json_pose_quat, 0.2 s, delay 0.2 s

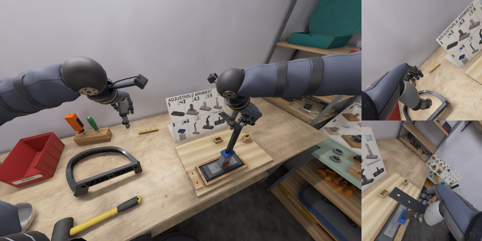R 501 -162 325, 1 -1 -100, 51 -86 2, 24, tips 15 25 124, 24 64 125, 7 64 125, -10 43 56, -22 42 50. L 452 248 360, 0 0 -100, -95 -31 0, 64, tips 15 -7 124, 21 -86 126, 4 -86 125, -13 -87 122, -28 -89 109. Base. Head 7 41. Camera 134 11 648, 75 10 -66, 13 -99 0
{"right": {"position": [0.501, -0.162, 0.325], "rotation": [0.008, 0.965, 0.262, 0.002], "gripper": 0.024, "thumb": [0.015, 0.025, 0.124], "index": [0.024, 0.064, 0.125], "middle": [0.007, 0.064, 0.125], "ring": [-0.010, 0.043, 0.056], "little": [-0.022, 0.042, 0.050]}, "left": {"position": [0.452, 0.248, 0.360], "rotation": [0.001, -0.808, 0.589, 0.000], "gripper": 0.064, "thumb": [0.015, -0.007, 0.124], "index": [0.021, -0.086, 0.126], "middle": [0.004, -0.086, 0.125], "ring": [-0.013, -0.087, 0.122], "little": [-0.028, -0.089, 0.109]}, "base": [0.000, 0.000, 0.000], "head": [0.129, 0.719]}

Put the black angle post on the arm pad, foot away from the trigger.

{"right": {"position": [0.500, -0.163, 0.317], "rotation": [0.008, 0.966, 0.258, 0.006], "gripper": 0.010, "thumb": [0.017, 0.053, 0.115], "index": [0.022, 0.052, 0.121], "middle": [0.006, 0.049, 0.118], "ring": [-0.011, 0.042, 0.056]}, "left": {"position": [0.451, 0.248, 0.360], "gripper": 0.065, "index": [0.021, -0.087, 0.126], "middle": [0.004, -0.086, 0.126], "ring": [-0.012, -0.087, 0.122]}}
